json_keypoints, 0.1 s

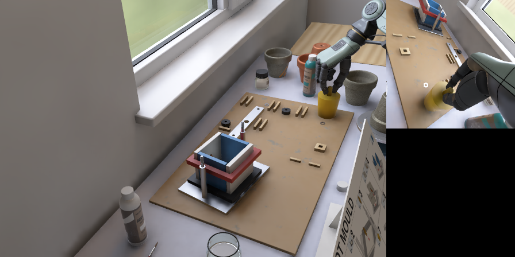R 415 -178 860, 3 1 -100, 85 53 3, 1, tips 19 41 149, 22 70 150, 8 52 86, -13 48 75. Camera 320 1020 1478, 38 -75 -55, -91 -41 -7
{"arm": {"points": [411.6, -180.0, 979.6, 406.4, -183.7, 859.4, 424.0, -172.8, 860.1], "thumb": [19.4, 41.2, 148.5], "index": [22.5, 70.0, 150.2], "middle": [8.0, 51.9, 86.2], "ring": [-13.4, 48.4, 75.5]}}

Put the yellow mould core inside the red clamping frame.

{"arm": {"points": [412.1, -179.7, 994.9, 407.0, -183.4, 874.6, 424.5, -172.5, 875.3], "thumb": [21.4, 60.2, 141.5], "index": [24.8, 51.7, 143.3], "middle": [8.0, 52.0, 82.0], "ring": [-13.4, 48.4, 72.4]}}
